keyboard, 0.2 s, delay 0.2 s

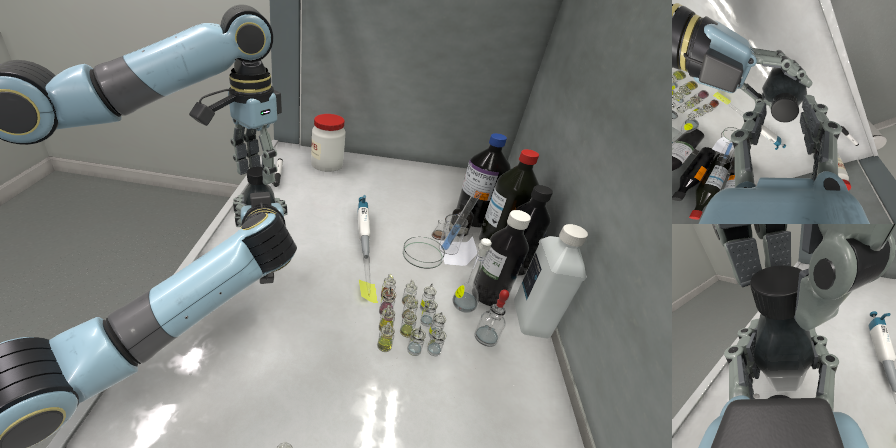R -120 450 661, -20 35 92, 98 -3 22, 52. L -116 369 645, 3 100 -1, -69 3 72, 47. Camera 579, 4 59 80, 100 -6 0

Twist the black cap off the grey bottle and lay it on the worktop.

R> x6 L> x21
